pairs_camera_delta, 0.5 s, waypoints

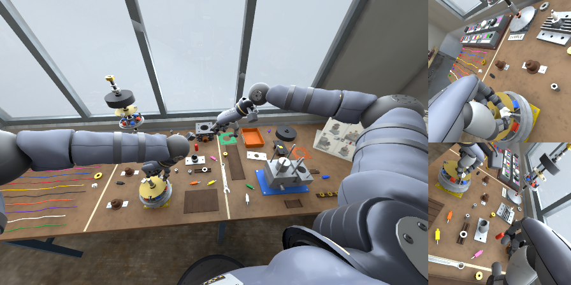R 45 -26 615, 0 71 71, -98 -13 12, 20, tips 17 22 106, 17 72 108, 6 43 74, -10 40 66, -21 39 60. L -206 132 560, -7 80 59, 91 30 -30, 5, tips 16 -32 124, 16 -59 125, 7 -45 63, -10 -43 56, -22 -42 51. Base. Head -24 45. Camera 1388, 0 -71 -71

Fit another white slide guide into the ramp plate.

R: position x=-1 y=+0 z=-1 grip=+1 thumb thumb_x=+0 thumb_y=-1 thumb_z=+1 index index_x=+0 index_y=+1 index_z=+0 middle middle_x=+0 middle_y=+0 middle_z=-1 ring ring_x=+0 ring_y=+0 ring_z=-1 little little_x=+1 little_y=+0 little_z=-2 | L: position x=-2 y=+3 z=+2 rotation rx=+0.9 ry=+20.4 rz=+20.1 grip=-5 thumb thumb_x=+1 thumb_y=-11 thumb_z=-3 index index_x=+1 index_y=+10 index_z=-3 middle middle_x=+0 middle_y=+0 middle_z=+0 ring ring_x=+0 ring_y=+0 ring_z=+0 little little_x=+1 little_y=+1 little_z=+1 | base forward=+0 left=+0 turn_left=+0.0 | head pan=+0.4 tilt=+0.1
